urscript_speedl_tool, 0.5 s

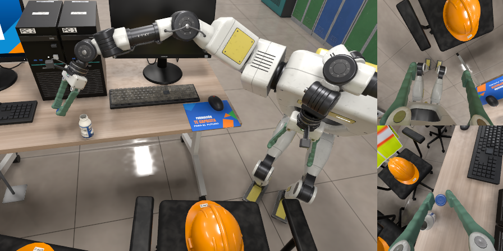R -431 676 754, -46 81 -36, -63 0 78, 32. L 407 655 582, 4 100 7, -86 0 52, 124. Camera 803, 6 69 72, 100 -9 0

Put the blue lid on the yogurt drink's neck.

speedl(in_tool([-0.018, -0.103, -0.040, 0.00, -0.20, 0.00]), a=5) # right
rq_move(215) # right
speedl(in_tool([0.000, 0.000, 0.000, 0.00, 0.00, 0.00]), a=5) # left
rq_move(0) # left
